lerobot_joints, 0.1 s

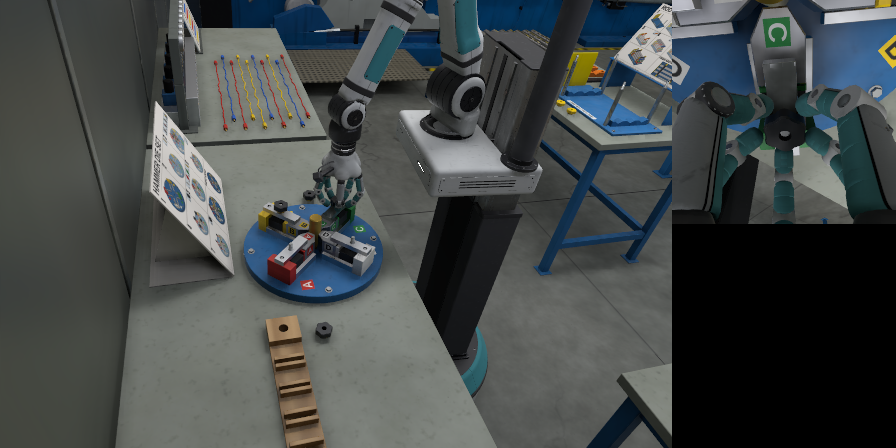R joints -19 11 143 0 26 118, 363 107 105, 0 0 -100, -16 -99 0, 39, tips 0 -28 146, 27 -8 147, 16 22 146, -16 22 146, -26 -9 146. Torso joints 748. Base. Camera 593 1102 835, -18 -76 -62, -98 16 8
{"j1.pos": -19.2, "j2.pos": 11.3, "j3.pos": 142.6, "j4.pos": 0.2, "j5.pos": 26.1, "j6.pos": 118.1, "grip.pos": 25, "thumb_x.pos": 0.0, "thumb_y.pos": -28.0, "thumb_z.pos": 145.7, "index_x.pos": 27.5, "index_y.pos": -8.2, "index_z.pos": 146.6, "middle_x.pos": 16.2, "middle_y.pos": 22.0, "middle_z.pos": 146.3, "ring_x.pos": -16.2, "ring_y.pos": 22.2, "ring_z.pos": 146.4, "little_x.pos": -25.9, "little_y.pos": -8.7, "little_z.pos": 146.1, "t1.pos": 747.6, "forward.pos": 0.0, "left.pos": 0.0, "turn_left.pos": 0.0}

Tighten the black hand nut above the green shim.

{"j1.pos": -19.2, "j2.pos": 11.3, "j3.pos": 142.5, "j4.pos": 0.1, "j5.pos": 26.2, "j6.pos": 92.7, "grip.pos": 26, "thumb_x.pos": 0.0, "thumb_y.pos": -28.0, "thumb_z.pos": 146.4, "index_x.pos": 27.8, "index_y.pos": -8.4, "index_z.pos": 146.8, "middle_x.pos": 17.2, "middle_y.pos": 23.1, "middle_z.pos": 146.3, "ring_x.pos": -16.4, "ring_y.pos": 22.5, "ring_z.pos": 146.3, "little_x.pos": -26.2, "little_y.pos": -8.9, "little_z.pos": 146.1, "t1.pos": 747.6, "forward.pos": 0.0, "left.pos": 0.0, "turn_left.pos": 0.0}
